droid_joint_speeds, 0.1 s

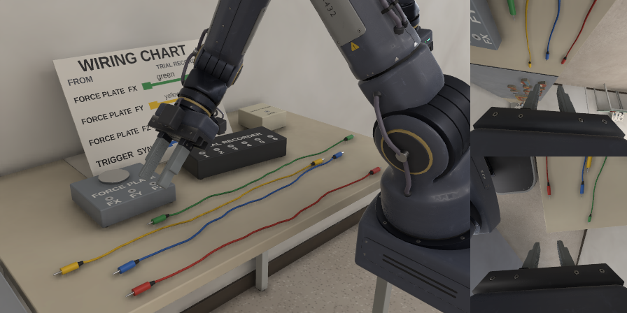R joints 11 14 41 122 -44 77 -36, 324 -198 220, 0 -34 -94, 100 0 0, 34. L joints 3 29 -6 112 -73 68 -40, 395 424 153, -11 70 -71, -99 -15 0, 34. Torso joints 505. Base. Camera -212 768 488, 70 -59 -40, -65 -76 -1

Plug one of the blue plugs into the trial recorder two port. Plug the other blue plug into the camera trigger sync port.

[-0.67, 1.17, -0.36, -0.49, -0.66, 0.48, 0.80, 0.69, 0.10, 0.07, -0.08, 0.21, -0.45, -0.35, 0.07, 0.69, 0.000, 0.000, 0.000, 0.00]
